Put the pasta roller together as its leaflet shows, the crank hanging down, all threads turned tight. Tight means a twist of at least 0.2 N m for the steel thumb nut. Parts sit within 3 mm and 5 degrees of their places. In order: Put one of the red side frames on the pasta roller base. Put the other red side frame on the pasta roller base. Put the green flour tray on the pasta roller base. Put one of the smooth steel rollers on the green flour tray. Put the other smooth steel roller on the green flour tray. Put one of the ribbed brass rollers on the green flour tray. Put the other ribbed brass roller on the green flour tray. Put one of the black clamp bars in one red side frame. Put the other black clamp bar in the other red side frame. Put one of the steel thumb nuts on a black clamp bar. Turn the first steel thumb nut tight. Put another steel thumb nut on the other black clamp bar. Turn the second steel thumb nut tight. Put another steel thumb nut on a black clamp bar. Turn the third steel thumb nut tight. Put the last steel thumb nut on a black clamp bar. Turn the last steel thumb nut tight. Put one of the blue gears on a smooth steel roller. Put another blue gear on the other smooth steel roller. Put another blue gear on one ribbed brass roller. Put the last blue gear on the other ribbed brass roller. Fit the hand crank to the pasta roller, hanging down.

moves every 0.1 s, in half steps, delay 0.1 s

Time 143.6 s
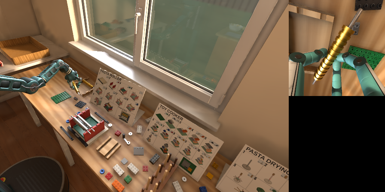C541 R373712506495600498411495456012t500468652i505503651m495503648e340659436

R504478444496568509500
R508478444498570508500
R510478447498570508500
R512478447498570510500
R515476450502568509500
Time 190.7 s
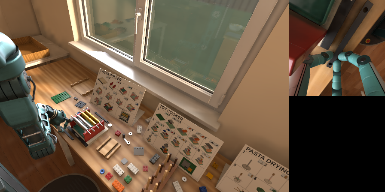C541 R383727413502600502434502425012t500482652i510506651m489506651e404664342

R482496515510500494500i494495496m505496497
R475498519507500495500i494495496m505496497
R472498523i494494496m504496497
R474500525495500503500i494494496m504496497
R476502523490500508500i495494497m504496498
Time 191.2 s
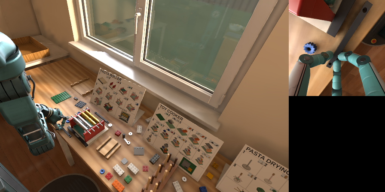C541 R377726418505600507435509424011t500482652i510506651m489506651e401663346

R484502517490500508500i495493497m504495498
R492504510492500507500i495493497m504495498
Ri495493496m504495497
R498502502i495493496m504495497
Ri495492496m504495497
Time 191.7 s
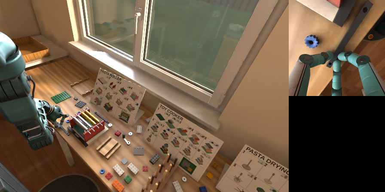C541 R374727421500600500435500424011t500482652i510506651m489506651e398663352

Ri496492497m503495498
Rt500508497i497494497m502496498
Rt500503499i499498499m501499499
Rt500499500i501500500m499500500
R500502500t500498500
Rt500498500i501501500m498501500
Rt500497500i502501500m498501500
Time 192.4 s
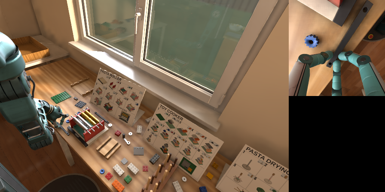C541 R374727421500600500435500424014t500480652i511506652m488507651e398663352

Rt500495500i507504500m494504500
Rt500494501i509505501m492505501
Rt500494501m494504501
Rt500494501i504502501
Ri502501501
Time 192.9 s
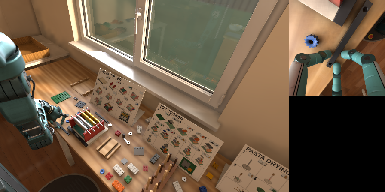C541 R374727421500600500435500424028t500476652i518511652m481511652e398663352

R503500497502500498500t500500501
R506498493505500495500t500503499i498499499m503498499
R508498490508500492500t500508497i493496497m507496497
R514498485510500492500t500510496i490494495m510494495
R519498480t500500501i503502501m497502501
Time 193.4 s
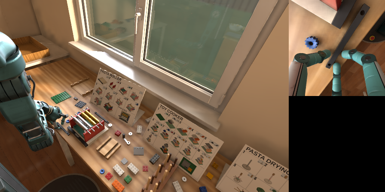C541 R376727420505600505435507424022t500478651i515509651m484509650e400663349

R523500480
R524502483495500503500m493504504
R522502484490500508500
R514502491490500508500
R508504493495500505500
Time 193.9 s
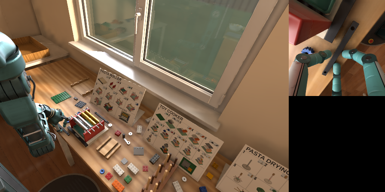C541 R381727415502600502435503424029t500477652i520511652m480512653e403664344

R503504497497500503500
hold
hold
Rt500503500i498499500m502499500
Rt500505500i496498500m504497500
hold
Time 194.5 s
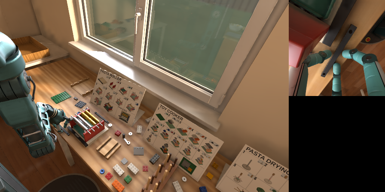C541 R382727415499600500435500424028t500478652i519511652m480511653e404664344

Rt500505500i496498500m505497500
Rt500505500i496498500m505497500
Rt500503500i496498500
Rt500499500i501500500m505497500
Ri501500500m506497499
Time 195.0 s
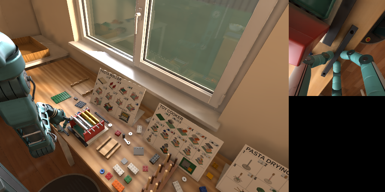C541 R382727415499600501435500424018t500483653i515509653m485509653e404664344

Rm506496499
Rt500505498i497498499m503498498
Rt500508497i492496497m506497497
Rt500511495i489493494m509494494
R500502498t500511495m510494494
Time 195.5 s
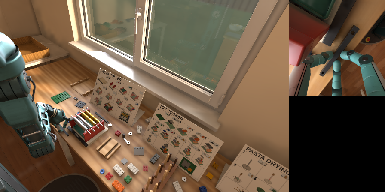C541 R382727415499600500435500424015t500483653i514508652m488507653e404664344

R500490498t500510496i492495496
R498476498i494496497m508494495
R497472495502502500500m508494496
R494474489504502501500i495496497m507494496
R494476472503502503500i495496497m507494496
